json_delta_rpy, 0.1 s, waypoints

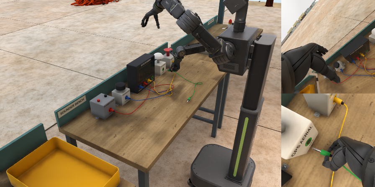R 591 -185 43, 34 61 -71, 4 -77 -64, 4, tips 15 27 90, 15 49 91, 6 37 53, -8 35 47, -18 35 43. L 528 211 536, 0 0 -100, -100 0 0, 81, tips 13 10 103, 18 -89 104, 3 -90 105, -11 -90 102, -24 -88 86. Base. Camera -290 1558 973, 49 -71 -50, -84 -55 -3

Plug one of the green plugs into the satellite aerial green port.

{"right": {"position": {"x": 9.3, "y": -3.8, "z": -5.5}, "rotation": {"roll": 2.0, "pitch": 0.5, "yaw": -5.8}, "grip": 0.00, "thumb": {"thumb_x": 1.1, "thumb_y": 9.0, "thumb_z": -4.0}, "index": {"index_x": 1.6, "index_y": -7.9, "index_z": -4.7}, "middle": {"middle_x": 0.0, "middle_y": -0.5, "middle_z": 0.3}, "ring": {"ring_x": -0.1, "ring_y": 0.2, "ring_z": -0.1}, "little": {"little_x": 0.6, "little_y": -0.9, "little_z": 0.7}}, "left": {"position": {"x": 0.1, "y": 1.0, "z": -0.2}}, "base": {"forward": 0.2, "left": -0.1, "turn_left": 0.0}}
